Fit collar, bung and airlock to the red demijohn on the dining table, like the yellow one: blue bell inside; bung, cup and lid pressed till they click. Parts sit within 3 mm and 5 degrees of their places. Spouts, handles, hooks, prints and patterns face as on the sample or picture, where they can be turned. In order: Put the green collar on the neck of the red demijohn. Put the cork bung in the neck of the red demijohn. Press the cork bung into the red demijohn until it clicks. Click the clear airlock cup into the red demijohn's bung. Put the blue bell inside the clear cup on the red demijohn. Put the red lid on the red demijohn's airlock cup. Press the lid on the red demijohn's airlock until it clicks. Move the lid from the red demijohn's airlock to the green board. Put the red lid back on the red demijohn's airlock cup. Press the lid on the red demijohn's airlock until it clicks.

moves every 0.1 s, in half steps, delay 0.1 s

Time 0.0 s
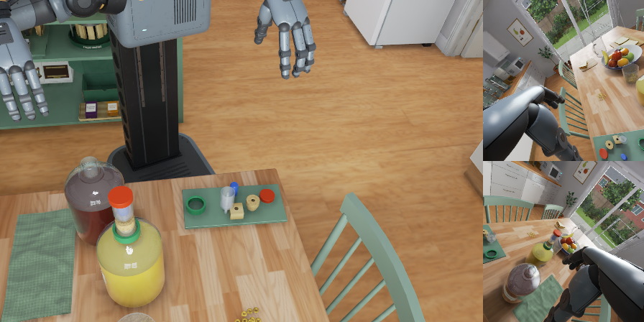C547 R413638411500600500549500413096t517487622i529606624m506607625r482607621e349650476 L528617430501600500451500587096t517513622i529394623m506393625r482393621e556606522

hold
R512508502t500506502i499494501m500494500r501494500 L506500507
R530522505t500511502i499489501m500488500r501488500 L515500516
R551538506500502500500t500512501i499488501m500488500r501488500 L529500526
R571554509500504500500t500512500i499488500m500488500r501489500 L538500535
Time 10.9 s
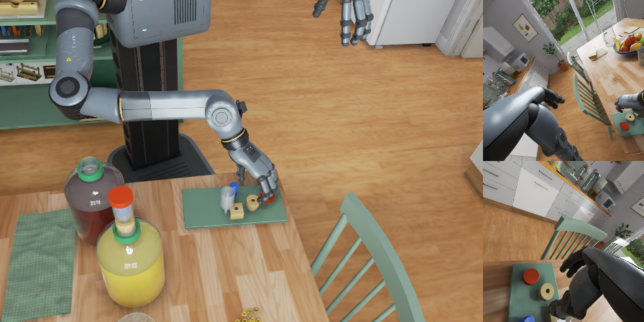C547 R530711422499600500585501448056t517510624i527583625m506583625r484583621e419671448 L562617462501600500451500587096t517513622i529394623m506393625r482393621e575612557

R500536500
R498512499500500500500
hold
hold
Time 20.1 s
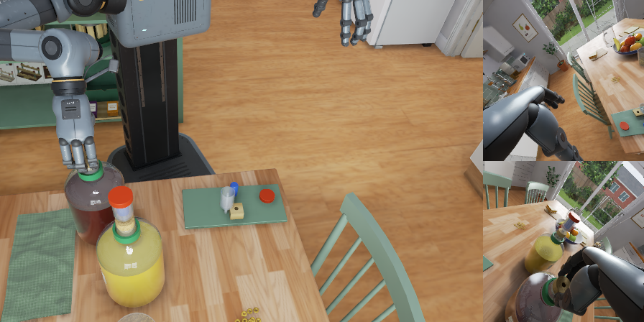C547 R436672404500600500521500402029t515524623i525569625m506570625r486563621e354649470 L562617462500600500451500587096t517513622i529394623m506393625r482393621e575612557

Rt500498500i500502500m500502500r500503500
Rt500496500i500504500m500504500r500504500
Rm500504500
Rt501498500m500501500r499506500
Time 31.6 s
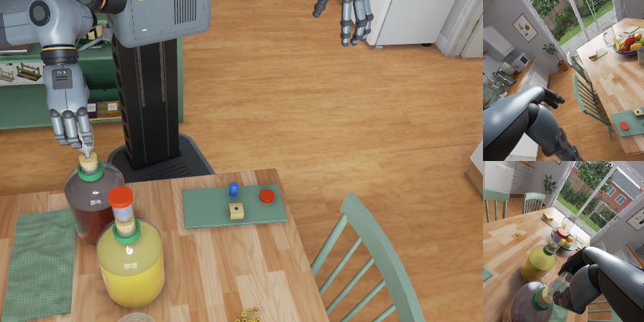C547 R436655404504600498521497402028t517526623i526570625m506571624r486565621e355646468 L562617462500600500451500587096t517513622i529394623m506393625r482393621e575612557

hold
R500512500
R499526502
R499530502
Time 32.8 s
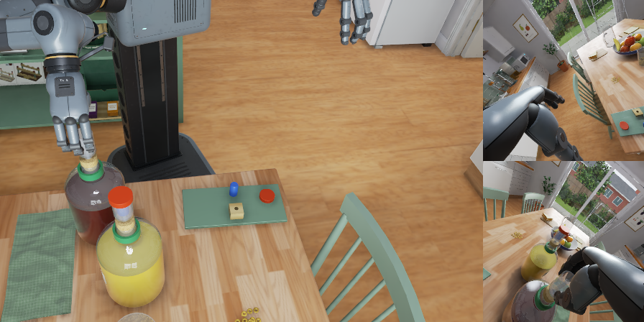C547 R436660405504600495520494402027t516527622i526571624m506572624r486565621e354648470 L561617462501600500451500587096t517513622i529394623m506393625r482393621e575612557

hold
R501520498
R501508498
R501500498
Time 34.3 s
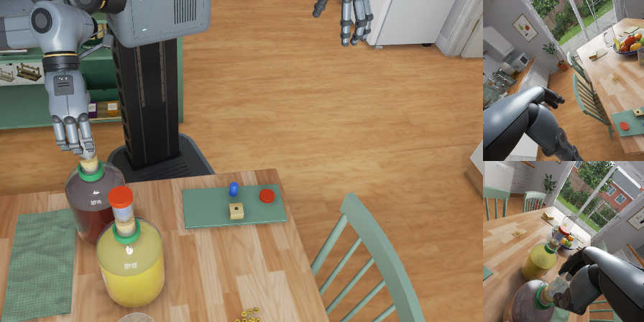C547 R436657404504600498521497402033t516524623i526573625m506574625r486567621e355647469 L562617461500600500451500587096t517513622i529394623m506393625r482393621e575612557

R525436507t501494500
R553450518i500501500m500501500
R579474527i500499500m500498500
R595498531500502500500
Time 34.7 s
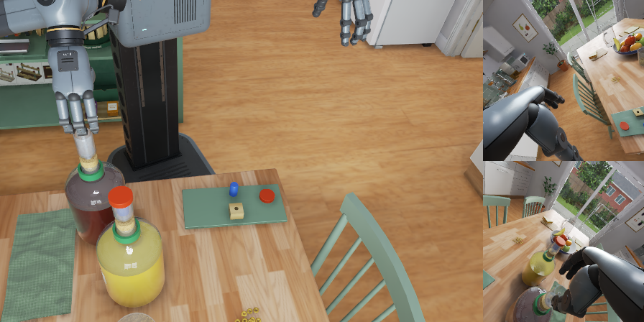C547 R442645407503600498521497402043t516518623i526577625m506578625r485575621e359639463 L561617462501600500451500587096t517513622i529394623m506393625r482393621e575612557

R597516532
R595530533500500500500
R590540533502500501500
R584550531
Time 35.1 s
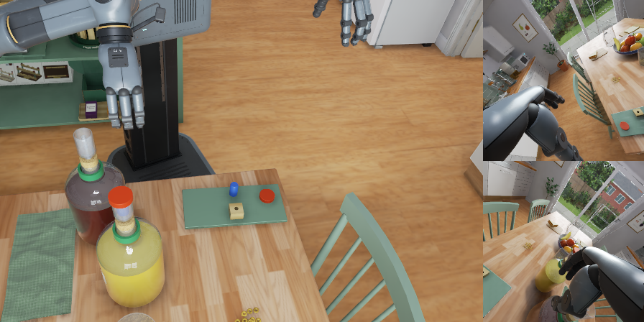C547 R463648413503600498520497402041t517518623i526576625m506576625r485576621e375640451 L562617462501600500451500587096t517513622i529394623m506393625r482393621e575612557

R581556528500500500500
R579562527500500500500
R575566528500502500500
R569572526500502500500
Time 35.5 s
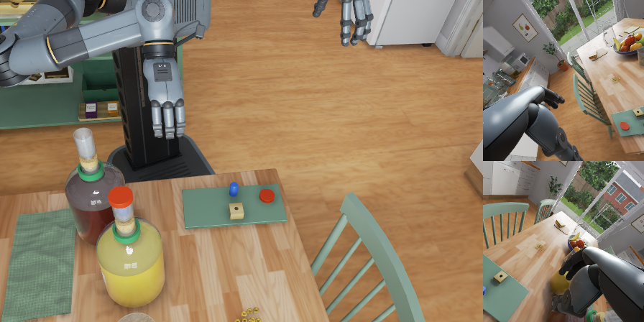C547 R481660420502600499519498402041t517518623i526576625m506576625r485576621e390647444 L562617462501600500451500587096t517513622i529394623m506393625r482393621e575612557

R566576524
R562580523502500501500
R559582520e547530500
R557584519500502500500e548530503
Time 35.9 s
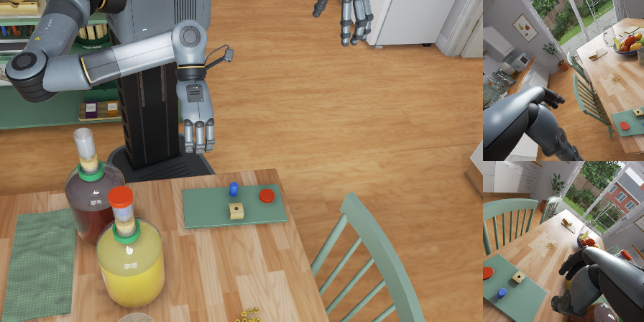C547 R496676425501600499518499402041t517518623i526576625m506576625r485576621e403655443 L562617462501600500451500587096t517513622i529394623m506393625r482393621e575612557

R553586519500502500500e547532507
R549588518e541536511
R545590517e538538514
R541592517e535536515
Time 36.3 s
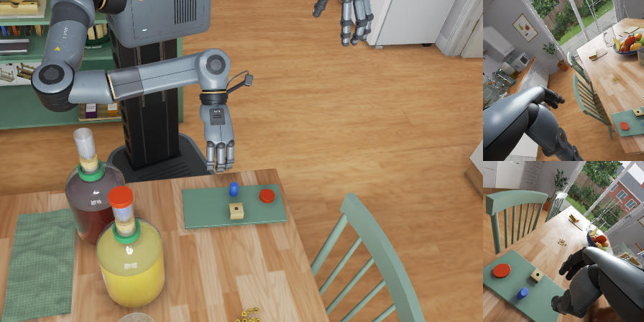C547 R508695429500600499517499401041t517518623i526576625m506576625r485576621e413661444 L562617462500600500451500587096t517513622i529394623m506393625r482393621e575612557

R538590514502502501500e532534516
R530576511e527528514
R521558508
R509530503
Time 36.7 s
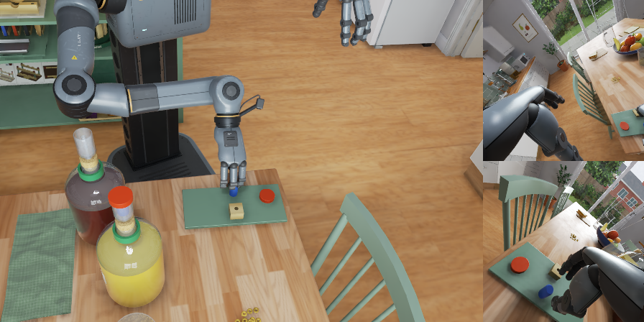C547 R516714432499600500516501401041t517518623i526576625m506576625r485576621e421669448 L562617462500600500451500587096t517513622i529394623m506393625r482393621e575612557

R501508503
hold
hold
R501508498t500502501i500497500m500497500r500497500
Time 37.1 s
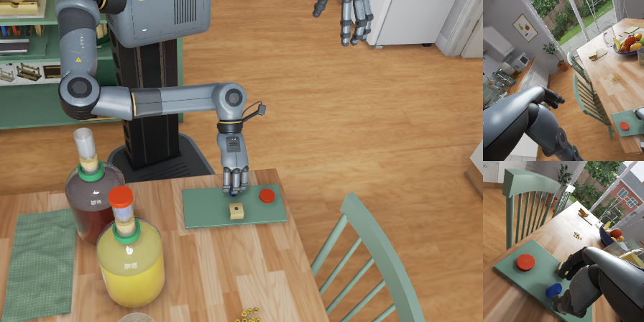C547 R518718432499600500516500401041t517518623i526576625m506576625r485576621e422670449 L562617462500600500451500587096t517513622i529394623m506393625r482393621e575612557

R501516498t500504501i500495500m500495500r500495500
R500518500t500504500i500495500m500495500
R498518499t500505500i500495500m500495500r500495500
Rt500505500i500495500m500495500r500495500
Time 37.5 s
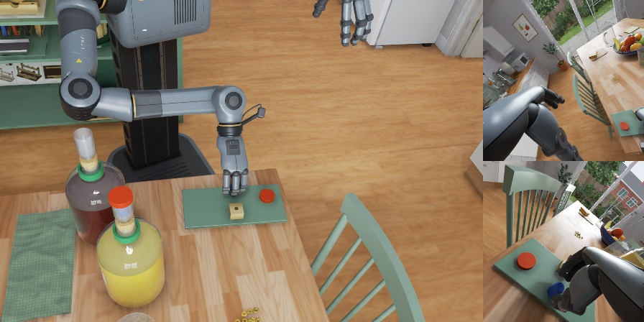C547 R518721432500600500516500401034t517521624i526571625m506571625r485572621e422671449 L562617462500600500451500587096t517513622i529394623m506393625r482393621e575612557

R500504500t500504500i500495500m500495500r500495500
Rt500505500i500495500m500495500r500495500
Rt500505500i500495500m500495500r500495500
Ri500495500m500495500r500495500
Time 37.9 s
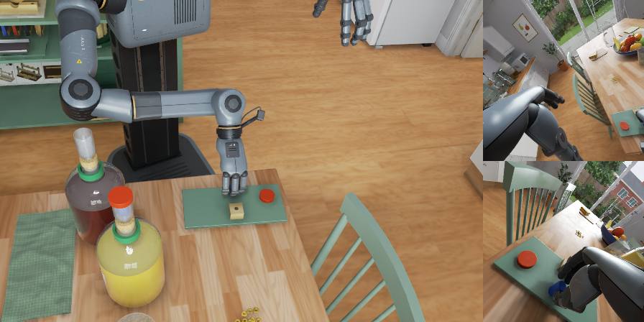C547 R518722432500600500516500401023t517526624i525565625m506565625r486566621e422672449 L562617462500600500451500587096t517513622i529394623m506393625r482393621e575612557

Rt500505500i500495500m500495500r500495500
Rt500500499i500499500m500495500r500495500
Rt501504499i500498499m500499499r500495500
Rt501507498i500497499
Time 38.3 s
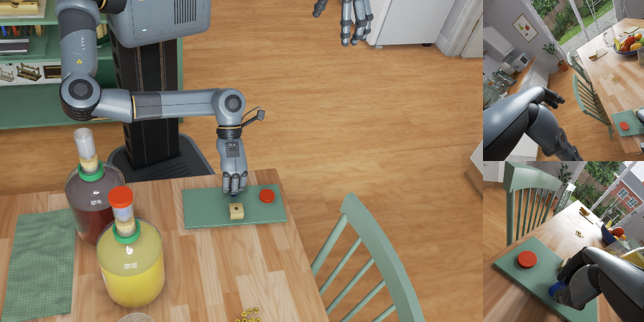C547 R518722432500600500516500401016t517528624i525562625m506561625r486559621e422672449 L562617462500600500451500587096t517513622i529394623m506393625r482393621e575612557

Rm500501499
Rt500506499m500499499r500499500
Ri500496499
R500496500
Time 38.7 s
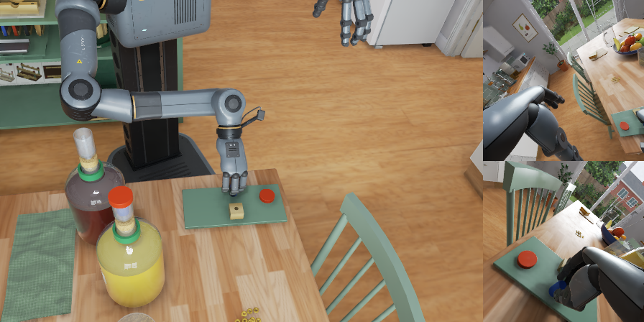C547 R518722432500600500516500401015t517530623i525562625m506562625r487556621e422672449 L562617462500600500451500587096t517513622i529394623m506393625r482393621e575612557

R498480499
R494456498
R483430494e484472486
R472412490e473460480
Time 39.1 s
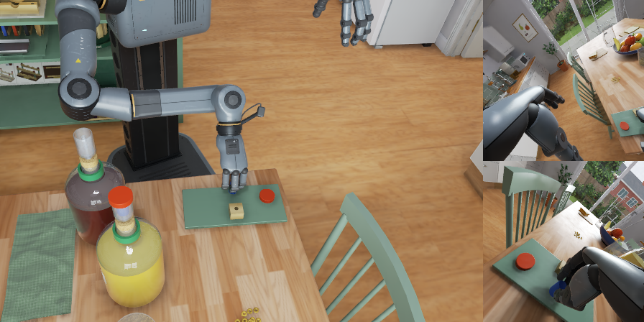C547 R517718432500600500516500401015t517530624i525562625m506562624r487556621e421671449 L562617462500600500451500587096t517513622i529394623m506393625r482393621e575612557

R461406485500498500500m500498500
R453406483
R445410482
R441412480
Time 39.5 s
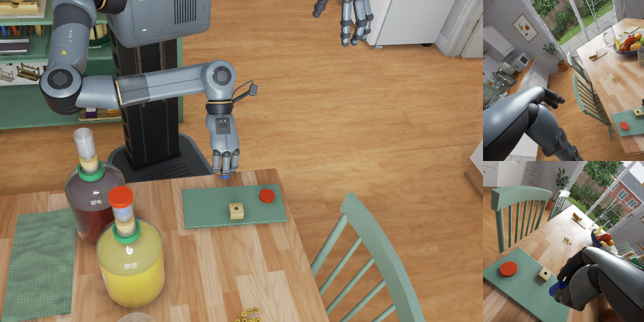C547 R509698429500600500517500402015t517530624i525562625m506562625r487556621e414663445 L562617462500600500451500587096t517513622i529394623m506393625r482393621e575612557

R440416478500498500500
R436418476e446456495
R432420475501498503500
R432422475
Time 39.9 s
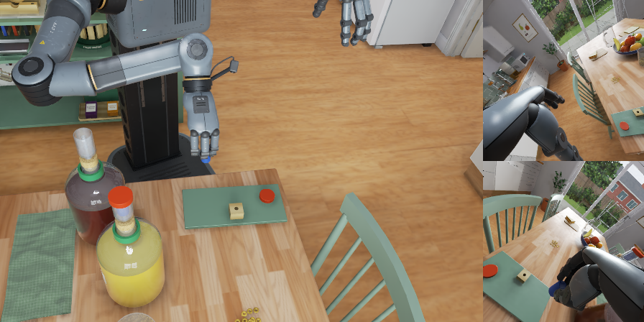C547 R496679424501600500518500402015t517530624i525562625m506562625r487556621e402655443 L562617462500600500451500587096t517513622i529394623m506393625r482393621e575612557

R430424476
R427426473
R425430472500498500500
R422432473
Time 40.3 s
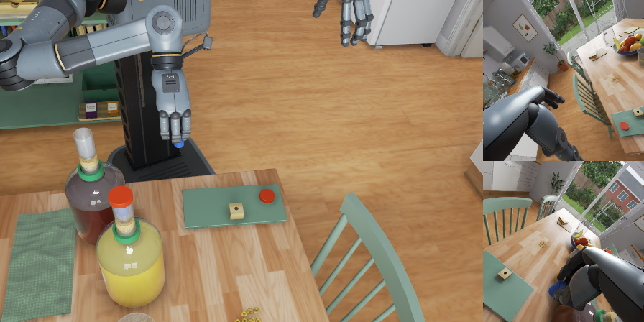C547 R480663419500600500519500402015t517530624i525562625m506562625r487556621e389647445 L562617462500600500451500587096t517513622i529394623m506393625r482393621e575612557

R421434473
R419436470
R416444469499498502500
R412450467e437462543
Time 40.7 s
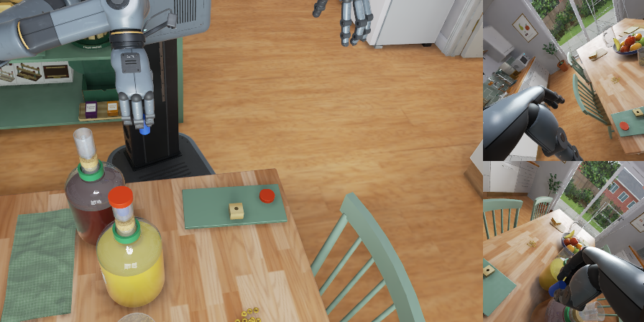C547 R463648413500600500520500402015t517530624i525562625m506562625r487556621e376640450 L562617462500600500451500587096t517513622i529394623m506393625r482393621e575612557

R409460469
R411474469
R426496475
R449510481
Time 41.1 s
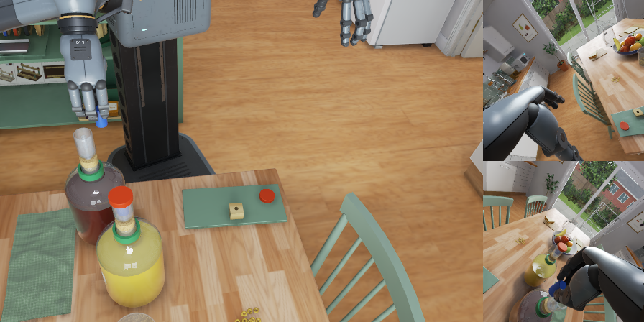C547 R443640406500600500521500402015t517530624i525562625m506562625r487556621e362633461 L562617462500600500451500587096t517513622i529394623m506393625r482393621e575612557

R476510491
R492504497
hold
hold
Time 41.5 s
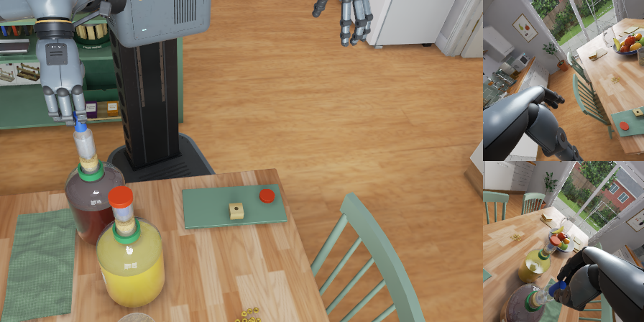C547 R436641404500600500521500402015t517530624i525562625m506562625r487556621e357631466 L562617461500600500451500587096t517513622i529394623m506393625r482393621e575612557

R502506501
R503512499
R503516499
R502518501
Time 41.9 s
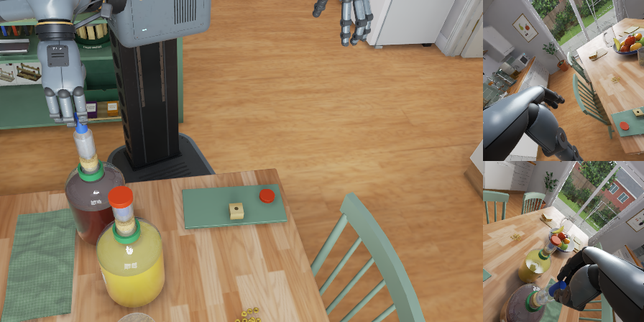C547 R437642404499600500521500402015t517530624i525562625m506562625r487556621e357631466 L562617462500600500451500587096t517513622i529394623m506393625r482393621e575612557

R500520500
R499524502
R499526502
R500526500
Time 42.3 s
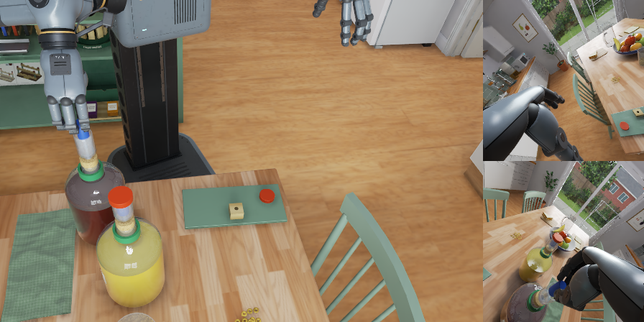C547 R437647404499600500521500402015t517530624i525562625m506562625r487556621e356633467 L562617462500600500451500587096t517513622i529394623m506393625r482393621e575612557

R500516500501500498500
hold
hold
R500500500t500504499i500497499
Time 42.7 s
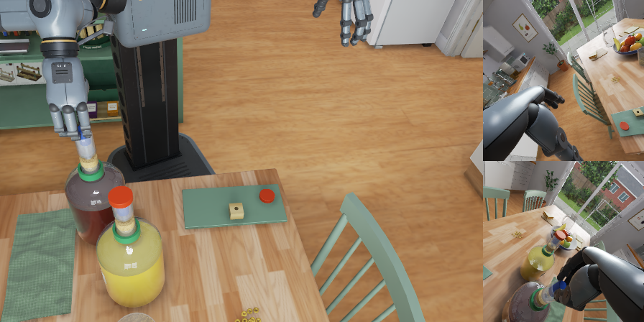C547 R437650404500600500521500402015t517530624i525562625m506562625r487556621e355634468 L562617462500600500451500587096t517513622i529394623m506393625r482393621e575612557

Rt500501500i500499500m500499500
Rt500499500i500501500m500501500r500501500
Rt500499500i500502500m500502500r500502500
Rt500498500i500502500m500502500r500503500
Rt500498500i500503500m500503500r500503500
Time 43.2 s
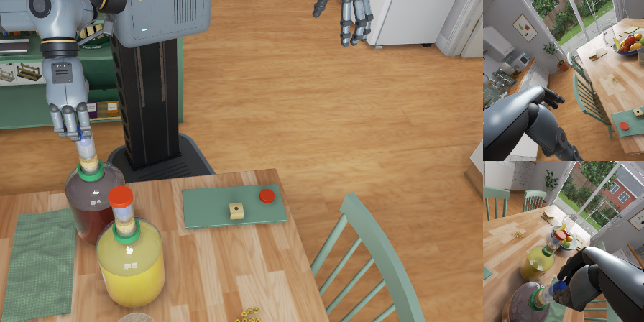C547 R437651404500600500521500402018t516528624i525563625m506563625r487557621e355634468 L562617462500600500451500587096t517513622i529394623m506393625r482393621e575612557

Rt500497500i500504500m500504500r500504500
Rt500499500r499508500
Ri500501500
hold
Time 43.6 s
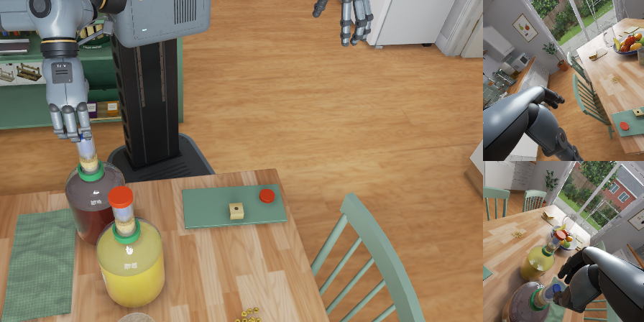C547 R437651404500600500521500402025t516526624i525567625m506567625r486564621e355634468 L562617462500600500451500587096t517513622i529394623m506393625r482393621e575612557

Rt500501500
R500494500m500499500
R500486500
R500478500
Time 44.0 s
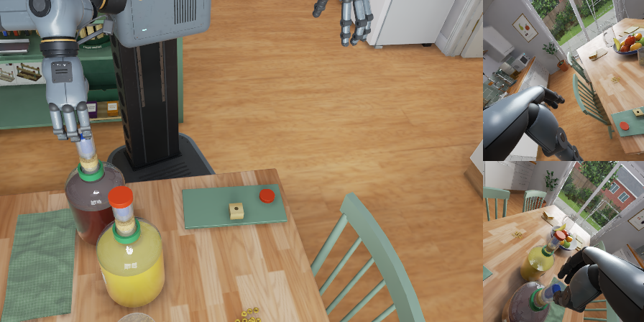C547 R437650404500600500521500402024t516527624i525567625m506567625r486566621e355634468 L562617462500600500451500587096t517513622i529394623m506393625r482393621e575612557

R500474500
R500482500
hold
hold
